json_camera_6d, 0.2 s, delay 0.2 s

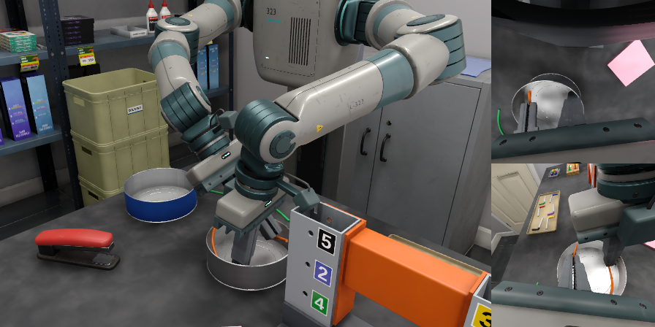R 44 117 772, 57 82 3, -72 52 -46, 4. L -11 176 723, -15 85 51, -55 35 -76, 0. Camera 493, 1 -90 -43
{"right": {"position": [0.044, 0.117, 0.772], "rotation": [0.392, -0.238, -0.889, -0.724, 0.517, -0.457], "gripper": 0.004}, "left": {"position": [-0.011, 0.176, 0.723], "rotation": [0.821, 0.395, -0.412, -0.550, 0.351, -0.758], "gripper": 0.000}}

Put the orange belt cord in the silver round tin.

{"right": {"position": [0.047, 0.133, 0.799], "rotation": [0.454, -0.277, -0.847, -0.693, 0.487, -0.531], "gripper": 0.000}, "left": {"position": [-0.011, 0.176, 0.724], "rotation": [0.821, 0.396, -0.413, -0.550, 0.351, -0.758], "gripper": 0.000}}
